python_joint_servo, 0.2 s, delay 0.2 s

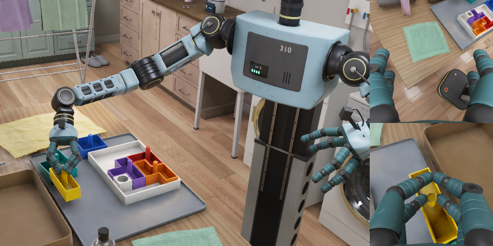R joints 34 41 -16 54 90 -66 17, 619 -371 978, 52 57 -64, 74 -67 1, 0, tips 19 -4 131, 19 8 131, -19 15 131, -19 -14 130. L joints 12 56 17 114 -80 91 -114, 452 290 1207, 34 -66 -67, -80 -58 16, 112, tips 19 66 131, 19 -66 131, -19 -66 131, -19 66 131. Torso joints 825. Base. Camera 1326 548 1719, -73 -52 -45, -60 79 6
right.servo_j([0.600, 0.719, -0.277, 0.937, 1.575, -1.149, 0.292])
right.gripper.move(0.000)
right.move_thumb(0.019, -0.004, 0.131)
right.move_index(0.019, 0.008, 0.131)
right.move_middle(-0.019, 0.015, 0.131)
right.move_ring(-0.019, -0.014, 0.130)
left.servo_j([0.210, 0.983, 0.293, 1.983, -1.398, 1.592, -1.993])
left.gripper.move(0.112)
left.move_thumb(0.019, 0.066, 0.131)
left.move_index(0.019, -0.066, 0.131)
left.move_middle(-0.019, -0.066, 0.131)
left.move_ring(-0.019, 0.066, 0.131)
torso.move(0.825)
base.move(0.000, 0.000, 0.000)

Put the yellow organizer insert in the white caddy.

right.servo_j([0.275, 0.941, -0.229, 1.549, 1.431, -0.872, 0.949])
right.move_thumb(0.019, -0.001, 0.130)
right.move_index(0.019, 0.004, 0.129)
right.move_middle(-0.019, 0.010, 0.129)
right.move_ring(-0.019, -0.009, 0.129)
left.servo_j([0.210, 0.983, 0.291, 1.981, -1.398, 1.591, -1.994])
